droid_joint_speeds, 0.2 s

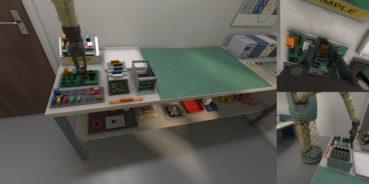R joints 110 1 8 81 -17 -30 9, 834 -164 67, 0 0 -100, 14 -99 0, 29. Torso joints 807. Base. Camera 112 -412 580, 69 -13 -71, -9 -99 9

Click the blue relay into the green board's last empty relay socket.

[0.03, 0.00, 0.00, 0.02, 0.00, 0.00, 0.00, 0.74, 0.000, 0.000, 0.000, 0.00]
